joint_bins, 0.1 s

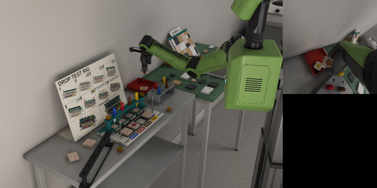R joints 36 41 73 -98 62, 534 -568 140, 0 0 -100, 11 -99 0, 39, tips 14 20 124, 23 74 125, 6 74 125, -10 43 56. Torso joints 767. Base. Camera 264 1264 972, 14 -87 -47, -99 -15 0

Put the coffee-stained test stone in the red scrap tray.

127 129 129 127 128 64 128 128 128 128 128 128 128 128 128 128 128 128 128 144 128 126
